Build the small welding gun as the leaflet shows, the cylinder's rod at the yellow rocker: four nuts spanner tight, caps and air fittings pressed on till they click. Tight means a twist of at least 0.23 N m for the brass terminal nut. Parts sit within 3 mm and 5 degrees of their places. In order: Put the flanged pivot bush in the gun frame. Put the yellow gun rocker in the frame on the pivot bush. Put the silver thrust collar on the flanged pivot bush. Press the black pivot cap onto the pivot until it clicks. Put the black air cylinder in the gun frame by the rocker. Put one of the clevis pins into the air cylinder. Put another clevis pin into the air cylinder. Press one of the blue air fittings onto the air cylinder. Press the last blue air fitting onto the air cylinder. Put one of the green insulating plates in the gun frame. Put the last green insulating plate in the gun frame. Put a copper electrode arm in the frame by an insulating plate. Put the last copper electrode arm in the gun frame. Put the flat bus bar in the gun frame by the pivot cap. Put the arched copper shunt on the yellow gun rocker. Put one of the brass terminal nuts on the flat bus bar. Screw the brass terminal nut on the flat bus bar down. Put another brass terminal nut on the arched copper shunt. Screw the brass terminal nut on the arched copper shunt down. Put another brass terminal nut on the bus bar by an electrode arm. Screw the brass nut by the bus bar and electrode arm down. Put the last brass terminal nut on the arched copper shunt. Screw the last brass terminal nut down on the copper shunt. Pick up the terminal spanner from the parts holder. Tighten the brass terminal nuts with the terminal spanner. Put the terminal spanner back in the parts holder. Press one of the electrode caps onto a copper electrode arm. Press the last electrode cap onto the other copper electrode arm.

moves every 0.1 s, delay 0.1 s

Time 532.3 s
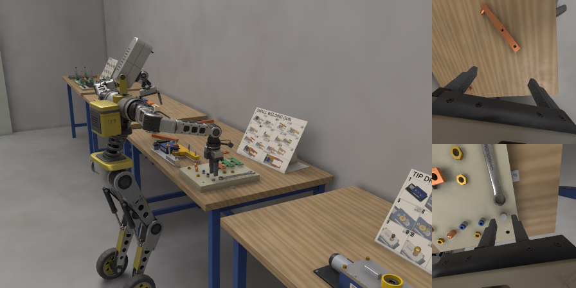C517 R498683720500600500546500411032e431612699 L392649948526597498403526501110e312613926

R500517500
R500510500
hold
hold
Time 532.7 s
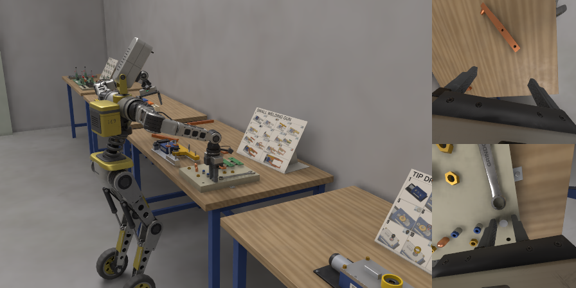C517 R498689720500600500546500411032e432612699 L393648948526597498403526501110e312613926

R500500500500500500468
hold
hold
hold
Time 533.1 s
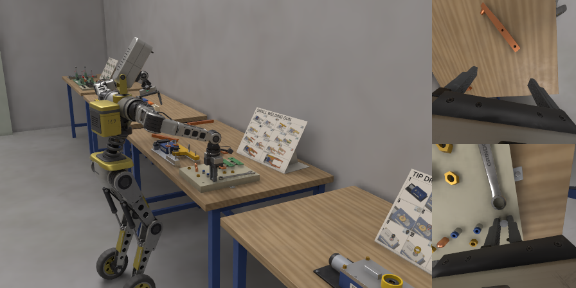C517 R498689720500600500546500411016e432612699 L393648948526597498403526501110e312613926

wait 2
R500491500
R500482500
R499479500
R499479501
